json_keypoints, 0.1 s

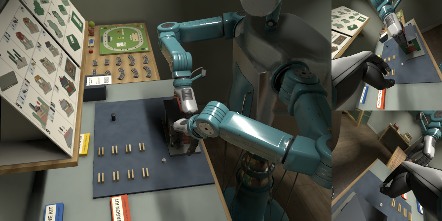R 348 106 165, 1 4 -100, 0 100 4, 1, tips 15 35 124, 16 57 126, 6 45 64. L 397 264 212, 3 -5 -100, -50 86 -6, 25, tips 15 -27 124, 21 -67 126, 4 -67 125. Base. Camera 562 1007 915, -12 -80 -60, -99 15 -1
{"right": {"points": [347.0, 101.5, 285.1, 347.9, 95.9, 164.8, 347.8, 116.6, 165.6], "thumb": [15.1, 35.1, 123.9], "index": [15.9, 56.8, 125.5], "middle": [6.1, 44.7, 64.4]}, "left": {"points": [393.6, 270.5, 331.5, 385.3, 283.6, 210.4, 408.0, 244.9, 213.0], "thumb": [14.7, -26.8, 124.1], "index": [21.2, -66.6, 125.5], "middle": [3.9, -66.8, 125.4]}, "base": [0.0, 0.0, 0.000]}

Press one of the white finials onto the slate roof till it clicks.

{"right": {"points": [351.1, 55.2, 313.6, 350.3, 49.5, 193.3, 352.9, 69.3, 194.0], "thumb": [16.2, 45.4, 120.9], "index": [17.9, 46.5, 121.5], "middle": [6.0, 44.8, 64.2]}, "left": {"points": [393.6, 270.3, 331.5, 385.2, 283.7, 210.4, 408.0, 244.8, 213.0], "thumb": [14.8, -26.5, 124.1], "middle": [3.9, -66.9, 125.3]}, "base": [-0.1, 0.0, 0.000]}
